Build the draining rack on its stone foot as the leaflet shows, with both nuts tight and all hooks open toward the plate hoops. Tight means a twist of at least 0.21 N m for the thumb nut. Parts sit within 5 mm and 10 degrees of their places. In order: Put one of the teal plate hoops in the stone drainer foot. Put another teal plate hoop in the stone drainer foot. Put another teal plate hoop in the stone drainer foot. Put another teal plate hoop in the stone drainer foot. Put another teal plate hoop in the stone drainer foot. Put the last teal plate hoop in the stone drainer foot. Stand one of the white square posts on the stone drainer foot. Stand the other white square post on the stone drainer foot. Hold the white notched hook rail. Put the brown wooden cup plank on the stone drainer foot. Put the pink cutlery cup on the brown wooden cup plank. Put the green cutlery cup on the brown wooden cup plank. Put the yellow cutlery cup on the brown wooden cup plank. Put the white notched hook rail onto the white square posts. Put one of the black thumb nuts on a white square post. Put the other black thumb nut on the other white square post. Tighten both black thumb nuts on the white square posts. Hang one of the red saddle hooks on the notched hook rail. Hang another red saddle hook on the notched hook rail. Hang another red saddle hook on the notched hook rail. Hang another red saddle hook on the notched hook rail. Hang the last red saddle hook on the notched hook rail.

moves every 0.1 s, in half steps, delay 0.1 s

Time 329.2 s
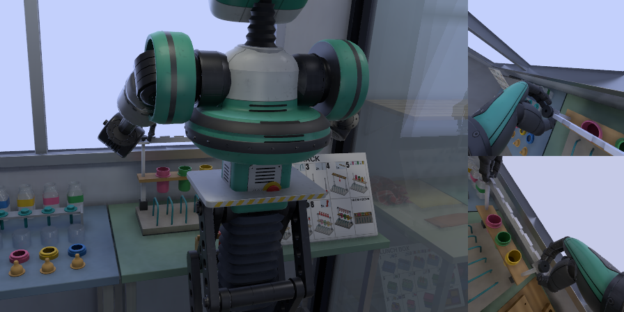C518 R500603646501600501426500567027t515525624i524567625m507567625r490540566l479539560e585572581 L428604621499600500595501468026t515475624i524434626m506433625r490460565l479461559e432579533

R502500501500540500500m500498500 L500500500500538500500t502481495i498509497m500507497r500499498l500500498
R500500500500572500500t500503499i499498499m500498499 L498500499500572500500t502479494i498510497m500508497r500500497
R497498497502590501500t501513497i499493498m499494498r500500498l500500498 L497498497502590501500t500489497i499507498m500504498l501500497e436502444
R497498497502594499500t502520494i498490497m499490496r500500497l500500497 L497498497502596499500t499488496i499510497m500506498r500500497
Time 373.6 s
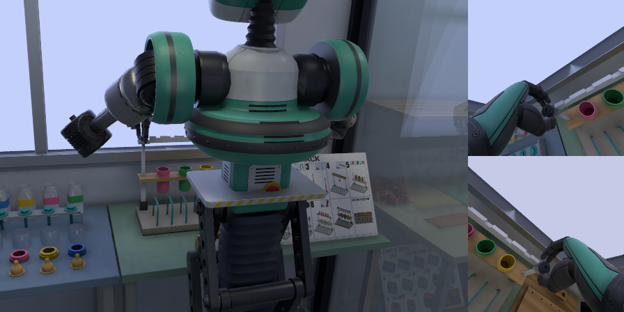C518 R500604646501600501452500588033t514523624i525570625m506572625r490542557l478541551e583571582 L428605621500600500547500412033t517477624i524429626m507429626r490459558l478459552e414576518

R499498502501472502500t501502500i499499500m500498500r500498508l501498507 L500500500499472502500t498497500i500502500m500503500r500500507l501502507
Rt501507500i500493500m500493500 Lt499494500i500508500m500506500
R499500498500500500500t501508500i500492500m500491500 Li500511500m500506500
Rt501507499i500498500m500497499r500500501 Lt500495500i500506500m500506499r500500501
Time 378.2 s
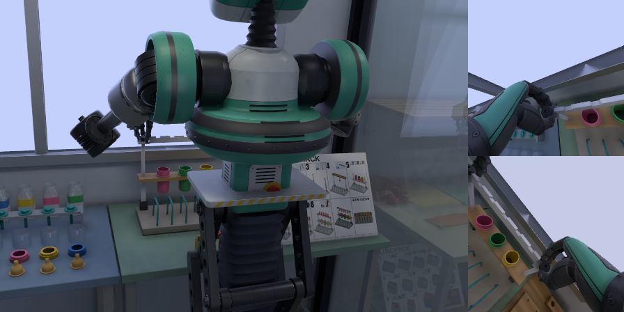C518 R500604646500600501436499577019t516532623i524564625m506566625r490540562l479540556e587569582 L428605621499600500564501423019t515471624i524439624m506435626r490460564l479461557e418577522

Rt502528488i497485495m499483493r500500497l500500498 Lt503468486r500500497l500500498
R500498500500504500500t501521492i498489496m499487495l500500498 L501498498498504499500t503469488r500500497l500500498
R500498500500526500500t501519494i498490497m499488496r500501497l500501498 L501498498498526499500t503472489i498511496m499517492r500500497l500500498
R500498500500550500500t501518494m500489496l500501498 L500498500501548498500t502473490l500499498
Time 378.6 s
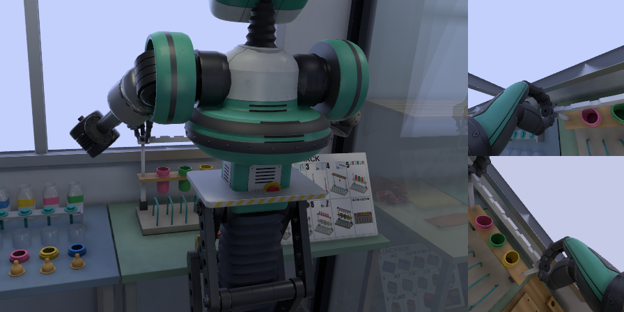C518 R500604646500600501437499577019t515531624i524564625m506566625r491540559l479540554e587569582 L428605621499600500563501422019t516471624i524439624m507435625r490460561l479461555e418577522

R501498498502560501500t502518494i498491497 L498498499501560498500t502475491i498510497m499515494r500499497l500499498
R499498498502562501500t504518494m500490496r499501499l500501499 L499498498502564501500t501476491i498509497m498514494
R500498500500564500500l500501499 L499498498502564501500t500477492m499513495l500499499
R502498501500560500500e457502507 L500498500501560498500r499499499l500499499
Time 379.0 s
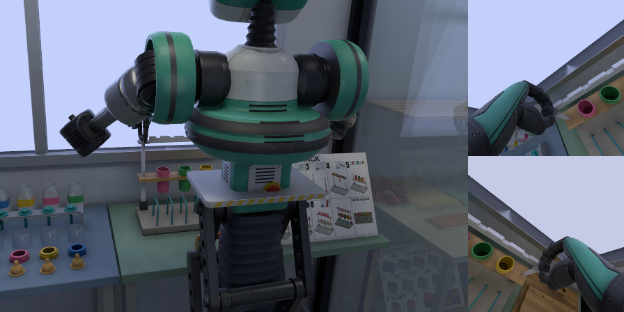C518 R500604646500600501472499596020t513530624i524564625m507566625r490541557l479541552e582572582 L428605621499600500528500404018t517471624i524438625m506436625r490459557l479460552e413575517

R502498501501538498500t506521493i498491497m499488495r500502499 L500498500501538498500t498478492m500512495
Rt507525491i498489496m499487494 Li498512496r500499499
Rt508528489i498488496m499485494 L502498499500504500500t495478492r500498499
Rt508529489i497487496
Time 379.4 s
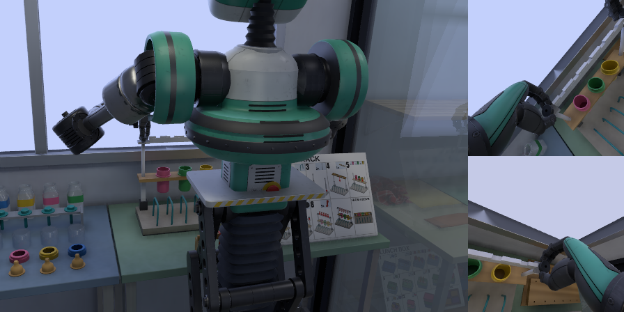C518 R500604646500600501500499600019t512530624i524563625m507566625r490543556l478542551e576572583 L428605621499600500501500400019t519471624i523436625m506437625r490458556l478459551e410573516

Rt509529488m499485494 L502498499
Rt507525491i498489496m499487495 Lt496480494i499511497m499510496
R500498500t503511497i500495498m500494498 L501498498500500500500t498492498i500505499m500504499
R500498500500498500500t500499500i501500500m501500500 Lt500501500i500499500m501500500
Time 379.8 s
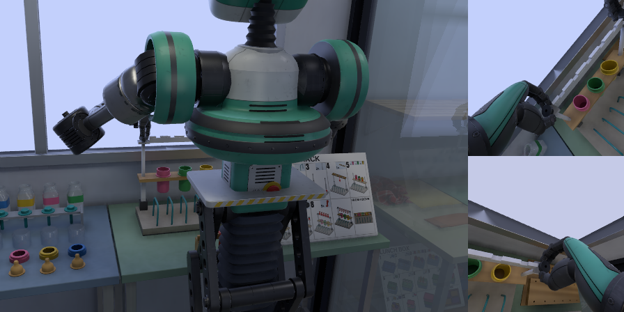C518 R500604646501600501500499600019t512530624i524563625m506566625r490543556l478542551e576572583 L428605621499600500500500400020t519471624i523436625m506437625r490457556l478459551e410573515

Rt500499500i500501500m500501500 L502498499500498500500m501499500
R502498501500496500500t500499500i500502500m500502500 L502498499500496500500t500501500i500498500m500498500
R502500501500468500500t500499500i500503500m500502500 L500500500498470499500t500502500i500497500
R501500498500432500500t500496500i500505500m500504500 L500500500498434499500t500504500i500495500m500495499r500501501
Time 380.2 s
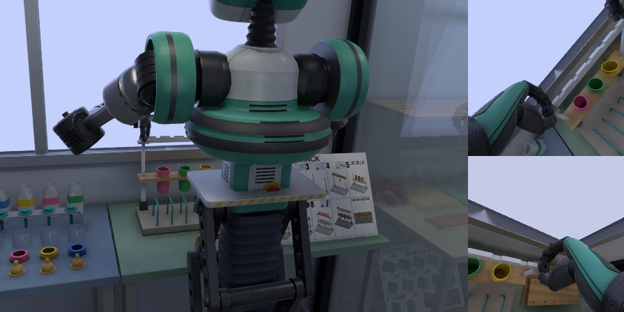C518 R500603646501600501495499600024t512527624i525565625m507568625r490543556l478542551e578572583 L428605621499600500505500400024t519473624i523434625m507434626r490457556l478459551e411574516

R502500499500412500500t502494500i499506500m500504500r500499502l500499501 L502500501500412500500t498505500i500495500m500494499r500502504l501502503
R502500499498410501500m499502500r500498506l501498505 L504500499499410502500t497504500l500502505e538512537
R502500501498438501500t502498500r500498504l500498504 L502500501499436502500t497502500r500501507
R500498500499472502500t502503500i500499500m500498500r500498508l501498507 L499498502499472502500t497498500i501502500m500501500r500501507l500501506
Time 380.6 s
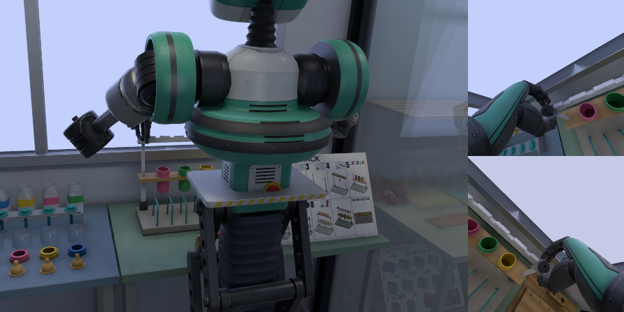C518 R501604646501600501440500580035t514522624i524571625m506572625r490541560l479540554e586569583 L429605621500600500559500419034t517478624i523429625m507428625r490459560l478461555e417576522

Rt501509500i500493500m500492500r500499506 Lt498492500i501507500m500507500
Rt501506500i500494500m500495500 Lt499494500i500506500m500506500l501500503
Rt501511498i499495499m500494498r500501500l500501500 L499500498t501489498i499505499m500505499r500500499l501499499
R500500500500502500500t502523492i498491497m499489495r500500497l500500498 L501500498500502500500t500502500i500503500m500499500r500500501l501500500
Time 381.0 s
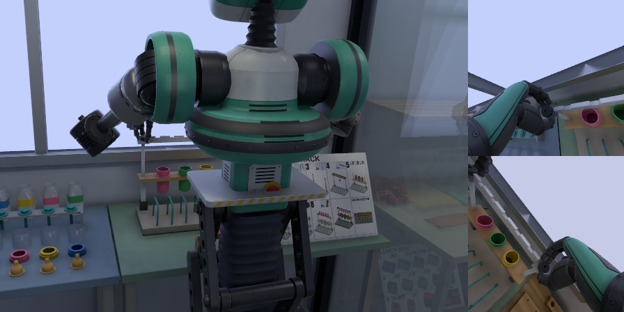C518 R500603646501600501435500576024t515528624i524566625m506567626r490540566l479539559e587569582 L428605621499600500564501423024t515473624i524435625m507433625r490460566l479461560e418576523

Rt504534485i498485494m499484492l501500497 Lt500496499i500503499m500503499r500501500
Rt504532486i498485495r500500497l501500497 Lt501482495i499510497m499510497r500500498l500500499
Ri498484495m500483493r500500497 Lt503468488i498515495m499515494l500500497
Rt503531487r500500497l500500498 Lt504466485i497516494m499516493r500500497
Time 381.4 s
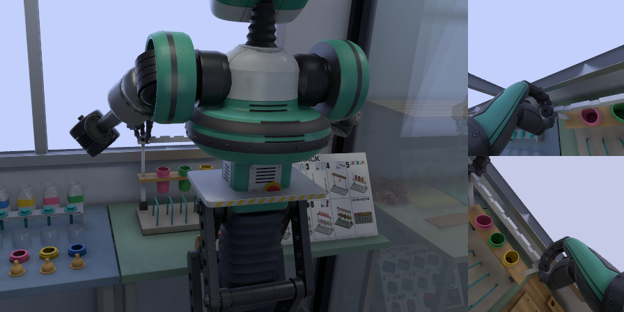C518 R501604646501600501436500577019t515531623i524565624m506565624r490540563l479539557e587569582 L428605621499600500563501423021t515471624i524437625m506434625r490460565l479461559e418576522

Rr500500497l500500498 Lm499518492r500500497l501499497
Li497515495m499519492r500500497
R500498500500520500500t503530487i498485495m499484493r500501497l500501498 L500498500500518500500t503469487r500500497l501499498
R500498500500546500500t502529488 L498498499500544500500t503470487m499518492r500500497l500500498
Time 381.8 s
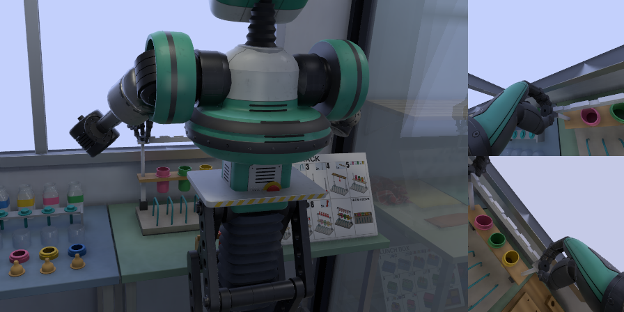C518 R500604646501600501436500577019t516531624i524565625m506565625r490540559l479539554e587569582 L428605621499600500563501423018t515469623i523438625m506433625r490460561l479460555e418576522

R499498498502560501500 L498498499501560498500t502472489i499514495m500517493l500500498
R499498498502562501500t505527489i497487496m500485494r499501499l500501499 L497498497501564498500t501474490i499513495m500514494r500499497l500500498
R500498500502564501500e463504507 L499498498500564500500t500476491i498512496m500513495l500499498
R502498501501562498500t509526490i498489496l500501499 L500498500500562500500t500477491i498511496m500512495
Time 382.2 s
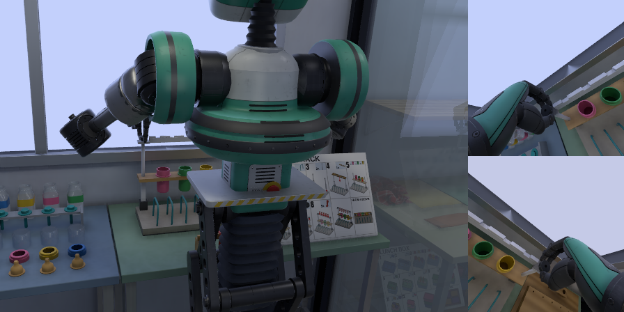C518 R500604646500600501469499595018t510531623i524563624m506566625r490541557l479540552e582572582 L428605621499600500530500405018t517469624i524438625m506435625r490460558l479460553e413575517

R502498501501542498500r500501499l500501499 L500498500502544499500t498478492r499499499l500499499
R502498501500518500500t511525491i498490497m499485494 Ll500499499
Ri497491497m499486494r500501499 Lt495477491i499515495r500498499
Rt512524491 Lt495476491
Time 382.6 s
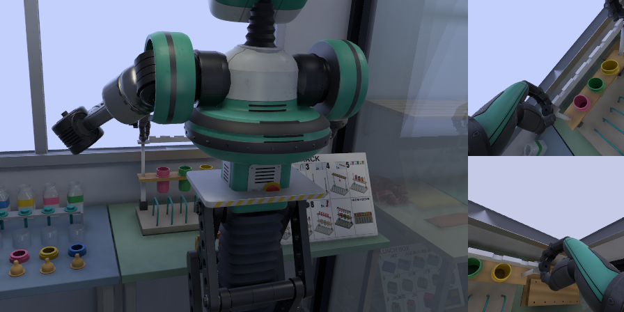C518 R500604646500600501499499600018t509531623i525562624m506566625r490542556l478542551e576572583 L428605621499600501500501400019t519470624i523435625m507435625r490459556l478459551e410573515

Rt511522492i498492497m500488495 Lt497478492i498514495
Rt505510498i499496499m500494498 Lt498490497i499507498m500505498
R502498501500498500500t499500500i501500500m499500500 L502498499498500499500t500501500i500499500m500499500r500501500
R502498501t500499500i500501500m500501500 Lt500501500
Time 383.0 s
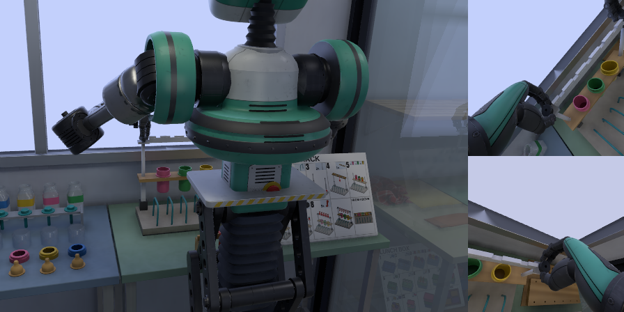C518 R500604646500600501499499600020t509530624i524563624m506566625r490543556l478542551e576572583 L428605621500600501501501400020t519470624i523435625m507435625r490457556l478458550e410573515

R502498501500498500500t501499500i500502500m500502500 L502498501500498500500t500501500i500498500m500499500
R500500500500472500500t501499500i500502500m500502500 L502500501500472500500t500502500i500497500m500498500
R500500500498436499500t501497500i500504500m500504500 L500500500498436499500t500503500i500495500m500496500
R502500499498414499500t503493500i500507500m500505500r500498504l500498504 L501500498498414501500t498506500i500495500m500495500r499501502l501502502
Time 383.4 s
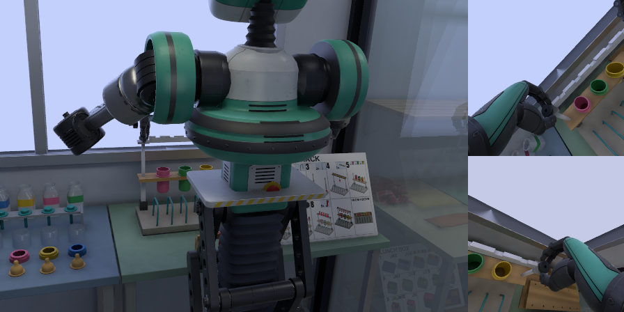C518 R500604646501600501485499599024t509528624i525566625m506568625r490543556l478542551e578572583 L428605621500600500515500401025t519473624i523432625m507432625r490458556l478458550e411573516

R502500499500408500500t504494500m500503500r500499504l500499503 L502500501499408502500t497505500m500497500r500501506l500502505
R502500501499432502500i499503501r500500505l501498505 L502498501499432502500t497503500r500501505l500501504e530506533
R499498502499468502500t503502501m501499500r500499507l501499506 L500498500499468502500t497499500i500501500m500501500r500501508l500501507
Rt502508501i499494501m501493500 Lt498493500i500507500m500507500
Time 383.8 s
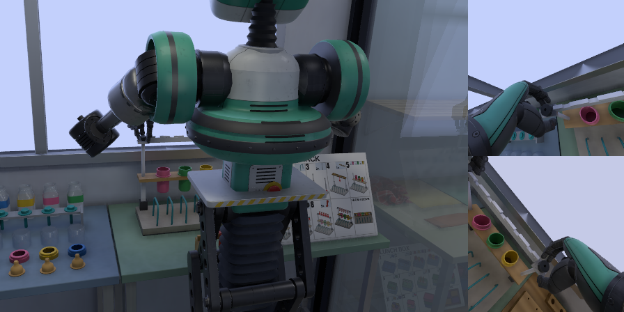C518 R501604647501600501436500577036t513521624i524572625m506572625r490541561l478540556e586569583 L429605621500600500563500423034t516478624i523428626m507429625r490459561l478460555e417576522

Rt501511500i500489500m500489500 L496502499500500500500t499494500m500505500
Rt501507499i500495499m500496499 L498500499500502500500t501490498i500506499m499505499r500499499l501500500
R501500498500502500500t502518494i499491497m499492496r500500498l500500498 Lt502478493i499510497m499510496r500500497l501500497
Rt504530488i498487495m499487494r500500497 Lt503471489i498513495m499514494
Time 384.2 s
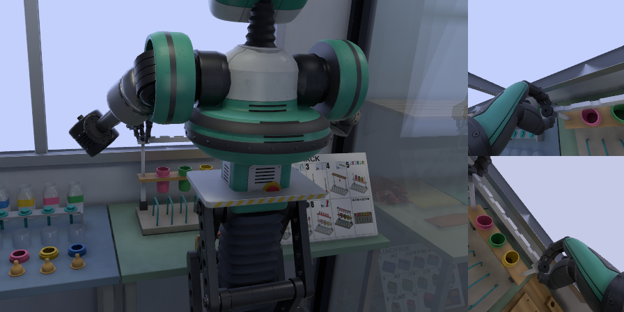C518 R500604646501600501436500576022t515528625i524565625m506566625r490540566l479539560e587569583 L428605621499600500564500423022t515471624i523435625m506433625r490460565l479461559e418576523

Rt503527490r500500497l501500497 Lt503472489i498513495m499515493r500500497l501500497
Rt503522492i498488496m500488495r500500497 Lt503470487i498514495m499517492r500500497l501500497
Rr500500497l501501498 Lr500500497
Rt503521492i498489497m500489496r500500497l501501498 Lt503468487i498515495m499520492r500500497l500500498
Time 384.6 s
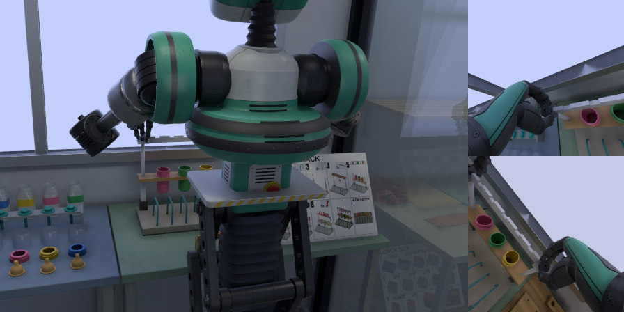C518 R500604646501600501436500577019t514531624i524564625m506565625r490540561l479540556e587569583 L428605621499600500564501423019t515469623i523437624m506433625r490460561l480461555e418576522

Rr500500497l500500498 Lr500500497l500500498
R500498500500518500500t503521493l500500498 L499498498500518500500
R500498500500544500500t503520493r500501497l500500498 L499498498500542500500t503470487i498514495m500519491r500499498l500499498
R501498498502558501500t503523492i498488496m500488495l500501498 L499498498500558500500t503472489i499513496m500518492
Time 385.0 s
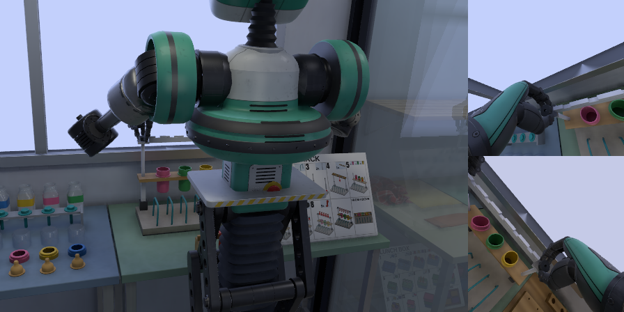C518 R500604646501600501448500585019t513531624i524564625m506566625r490540558l479540553e585570582 L428605621499600500552501414018t516469624i523437625m505434625r491460558l479461552e416576520

R501498498502562501500t506525490i498488496m499486494l500501498e472506503 L498498499500562500500t501474490i499512496m500516493l500499499
R500498500500564500500t508528489i498487496m499485494r499501499 L498498499501564498500t500475490m500515494r499499499l500499499
R501498502500564500500t510527489i497488496l500501499 L500498500501564498500t499476491m500514494
R502498501501546498500t512526490r500502499 L500498500502546499500t499477491i498511496r500499499l500499500
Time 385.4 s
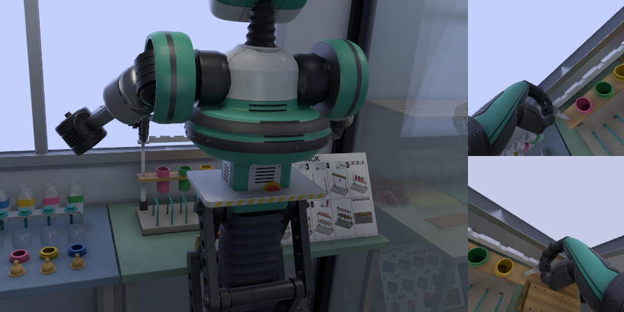C518 R500604646500600501485499599018t508531623i525562625m506566625r490541557l478541551e581571583 L428605621499600500514500401019t517469624i524436625m506435625r490459557l479459551e412574517

R502498501501522498500i498492497 Li498513495m500513494r500498499l500499500
Rt512525491 L502498499500506500500t496476491i498514495
Lt496475490i498516495m500514494
R506498502t510522493i498494498m499487495 Lt497476491i498515495m499513494
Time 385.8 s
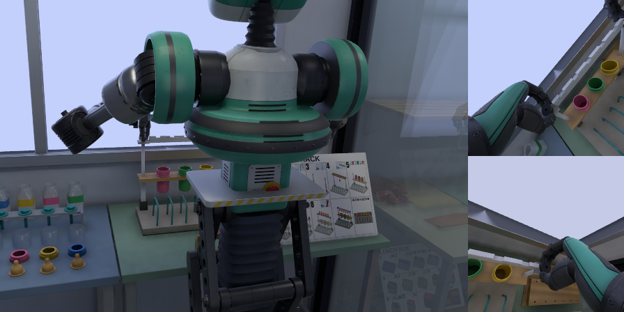C518 R500604646500600501500499600019t511530624i524561624m506567625r490543556l478542551e576572583 L428605621499600500500500400019t519469624i523434625m507435625r490457556l478458551e410572515

Rt504510497i499497499m500494498 Lt498489497i500507498m499506498
R504498501500498500500t499500500i499500500m500501500 L502500499500498500500t501500500i500499500m500499500
Rt499499500i500501500 Lt500501500
R504498501500496500500t500499500i500501500m500502500 L502498501500498500500t500501500i500498500m500498500
